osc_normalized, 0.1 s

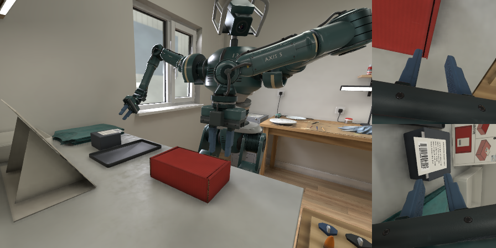R 331 -527 948, 79 19 -58, 57 11 81, 30. L 472 177 953, 0 -1 -100, -3 100 -1, 36. Base. Camera 894 382 1127, -77 -60 -22, -62 79 2

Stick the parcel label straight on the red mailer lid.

[0.027, 0.042, -0.104, 0.045, -0.182, 0.009, 0.45, 0.000, 0.000, 0.000, 0.000, 0.000, 0.000, 0.34, 0.000, 0.000, 0.000]
